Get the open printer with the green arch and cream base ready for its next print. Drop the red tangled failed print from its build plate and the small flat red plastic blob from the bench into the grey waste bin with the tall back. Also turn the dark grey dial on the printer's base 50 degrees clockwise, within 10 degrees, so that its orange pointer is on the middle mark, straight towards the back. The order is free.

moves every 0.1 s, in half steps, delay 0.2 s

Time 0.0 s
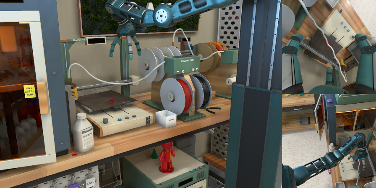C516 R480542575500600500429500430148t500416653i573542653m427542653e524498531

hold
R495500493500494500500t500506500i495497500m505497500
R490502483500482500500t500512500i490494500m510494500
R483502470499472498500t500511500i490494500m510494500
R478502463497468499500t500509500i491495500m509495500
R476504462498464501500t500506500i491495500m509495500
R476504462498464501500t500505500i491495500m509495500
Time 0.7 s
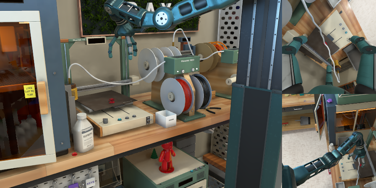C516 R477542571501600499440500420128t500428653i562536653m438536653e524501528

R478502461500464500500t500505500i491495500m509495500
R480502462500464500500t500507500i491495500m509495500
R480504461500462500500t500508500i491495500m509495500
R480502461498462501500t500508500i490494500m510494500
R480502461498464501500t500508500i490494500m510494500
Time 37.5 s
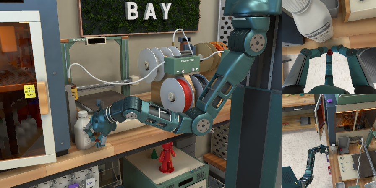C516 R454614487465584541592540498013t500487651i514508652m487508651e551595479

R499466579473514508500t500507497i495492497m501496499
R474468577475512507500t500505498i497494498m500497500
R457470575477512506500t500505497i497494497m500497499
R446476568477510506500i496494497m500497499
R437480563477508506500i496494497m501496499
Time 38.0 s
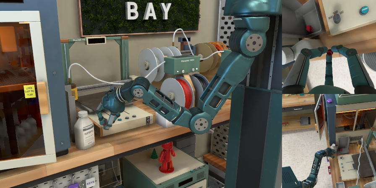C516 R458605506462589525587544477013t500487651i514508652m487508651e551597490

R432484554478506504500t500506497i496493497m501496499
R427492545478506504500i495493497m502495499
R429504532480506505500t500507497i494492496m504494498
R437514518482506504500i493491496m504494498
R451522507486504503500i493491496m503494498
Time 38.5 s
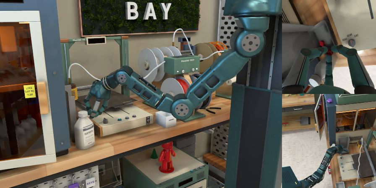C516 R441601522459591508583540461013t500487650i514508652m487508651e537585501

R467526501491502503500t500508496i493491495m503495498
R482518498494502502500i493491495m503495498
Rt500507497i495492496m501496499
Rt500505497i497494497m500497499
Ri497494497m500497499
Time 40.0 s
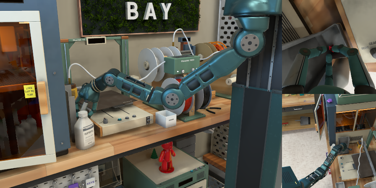C516 R429605524457590498580537453019t500484651i516509652m484509651e530577505

R524424506m492504501
R524424506i504502500
R519434506
R515446505
R512458504
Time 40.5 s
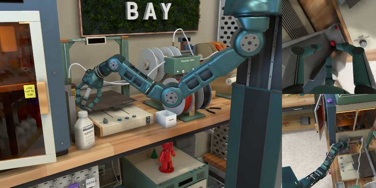C516 R434588526457590498580537453048t500467652i528516653m472516652e529575506

R507478502
hold
hold
R500500500
hold
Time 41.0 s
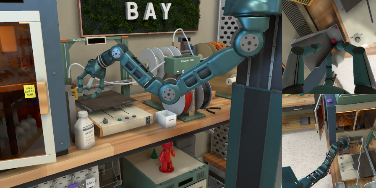C516 R437579527457590498580537453049t500467652i529517653m472516652e527573507

hold
hold
hold
hold
hold
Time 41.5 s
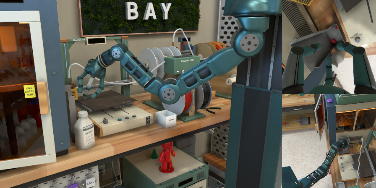C516 R437579527458591498580537453049t500467652i529517653m472516652e527573507

hold
hold
hold
hold
hold
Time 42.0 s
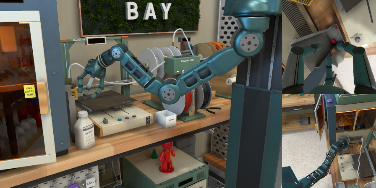C516 R437579527458591498580537453049t500467652i529517653m472516652e527573507

done
